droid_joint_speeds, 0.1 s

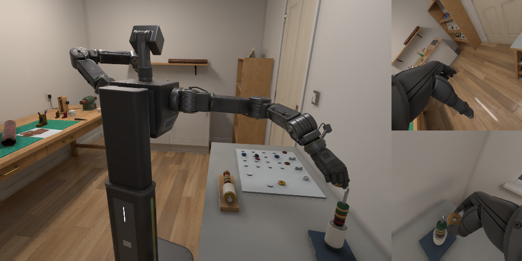R joints 82 63 97 89 -58 -56 -4, -93 -787 266, 24 -37 -90, -84 -54 0, 17, tips 11 18 104, 12 59 105, 5 37 56, -8 35 50, -18 34 45. L joints -9 121 31 124 98 -63 52, 443 264 433, 0 0 -100, -100 0 0, 81, tips 13 10 103, 18 -89 104, 3 -89 105, -11 -90 102, -24 -88 86. Torso joints 780. Base. Camera -818 -605 626, 88 36 -31, 38 -92 2

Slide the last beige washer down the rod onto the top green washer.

[0.00, 0.00, 0.00, 0.00, 0.00, 0.00, 0.00, 0.97, 0.000, 0.000, 0.000, 0.000, 0.000, 0.000, 0.000, 0.000, 0.000, 0.000, 0.000, 0.000, 0.000, 0.000, 0.000, 0.00, 0.00, 0.00, 0.00, 0.00, 0.00, 0.00, 0.00, 0.000, 0.000, 0.000, 0.000, 0.000, 0.000, 0.000, 0.000, 0.000, 0.000, 0.000, 0.000, 0.000, 0.000, 0.000, 0.000, 0.000, 0.000, 0.00]
